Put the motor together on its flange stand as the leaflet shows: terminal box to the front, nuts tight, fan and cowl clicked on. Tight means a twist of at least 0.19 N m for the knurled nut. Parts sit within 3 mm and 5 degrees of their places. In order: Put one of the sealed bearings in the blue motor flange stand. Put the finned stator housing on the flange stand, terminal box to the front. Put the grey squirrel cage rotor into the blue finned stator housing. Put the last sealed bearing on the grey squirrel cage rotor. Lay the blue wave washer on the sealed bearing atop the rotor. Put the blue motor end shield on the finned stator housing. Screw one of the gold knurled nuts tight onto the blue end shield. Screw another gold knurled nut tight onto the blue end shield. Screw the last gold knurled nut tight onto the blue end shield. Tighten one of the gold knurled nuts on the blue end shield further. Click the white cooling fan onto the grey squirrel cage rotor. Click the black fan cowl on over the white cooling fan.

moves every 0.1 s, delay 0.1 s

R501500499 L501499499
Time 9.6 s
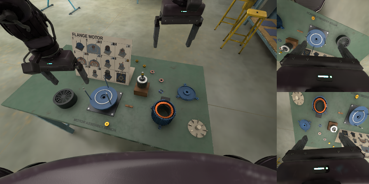C555 R529556340500600500400500496110e574489279 L433581316500600500400500496110e386507259

R501497499 L501497499
R501491498e498492502 L501490499e501491502
R501482498e499483502 L501482499e501482502
R501476498e498478501 L501476498e502477502
R501473498e495478501 L501473498e502477501
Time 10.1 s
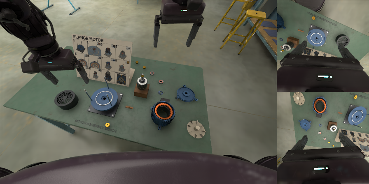C555 R529556340500600500400500496110e574490278 L433581316500600500400500496110e386508259

R501476499e496479502 L501475499e502478502
R501479500e497480502 L501478499e502478502
R501481499e498481502 L501481499e501480502
R501485499e501483503 L501485499e500482503
R501492498e502490504 L501492498e500488503
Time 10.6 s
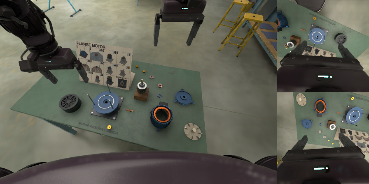C555 R529555340500600500400500496110e573489278 L433580316500600500400500496110e386507259

Re500497503
hold
hold
hold
hold
L501499499 B502501494
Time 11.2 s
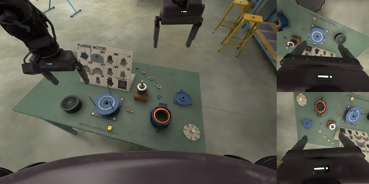C555 R529557340500600500400500496110e574489279 L433582316500600500400500496110e386507259

B505504483
B510508470
B514511458
B518513447
B520514439
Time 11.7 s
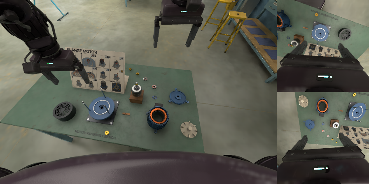C555 R529557341500600500400500496110e573489280 L433582317500600500400500496110e386507257

B523516432
B524517428
B525517426
B524517426
B524517429
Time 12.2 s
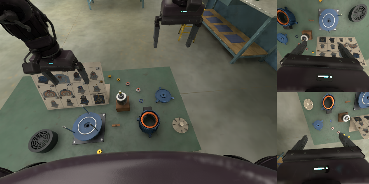C555 R529557340500600500400500496110e574489279 L433582316500600500400500496110e386507259

B522515435
B519514442
B516512451
B513509461
B508506474
